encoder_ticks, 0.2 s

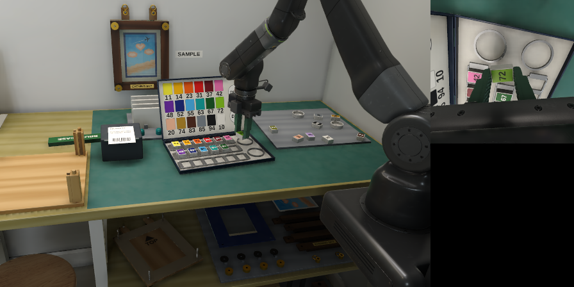R joints -28 53 80 0 47 96, 569 201 857, 0 -1 -100, -92 -38 0, 33. Torso joints 487. Base. Camera -512 598 1382, 86 -25 -45, -25 -97 5
1724,2655,2959,2044,2579,3145,33,487,0,0,2048

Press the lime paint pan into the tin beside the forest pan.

1691,2660,2972,2051,2560,3321,23,487,0,0,2048
